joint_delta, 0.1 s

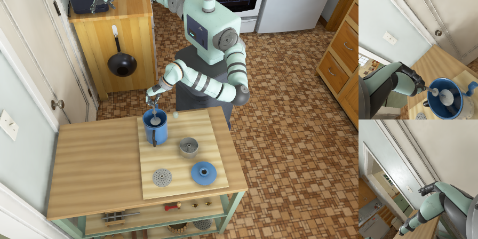R joints 32 86 -2 114 -80 30 -114, 495 -245 467, 21 97 -13, 98 -20 6, 81, tips 13 -10 103, 18 89 104, 3 90 105. L joints 58 70 -29 109 97 -92 56, 530 261 273, 5 0 -100, -95 30 -5, 0, tips 13 -35 104, 18 -44 105, 3 -46 105. Torso joints 271. Base. Camera 875 963 1168, -34 -50 -80, -83 56 0

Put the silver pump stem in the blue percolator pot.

R499498498500499499499500 L435479501511429547481500t501494497i499504498m500502499 T501 B500500500
